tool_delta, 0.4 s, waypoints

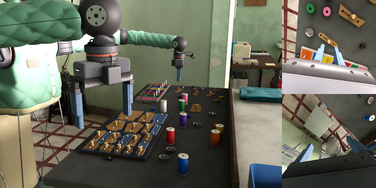R -81 208 579, 0 100 0, 78 0 63, 110. L 225 371 1687, -1 100 0, -13 0 -99, 30. Camera 1250, 0 27 96, 100 1 0

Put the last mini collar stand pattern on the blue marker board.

R500500500500500500500 L501498504500501499500
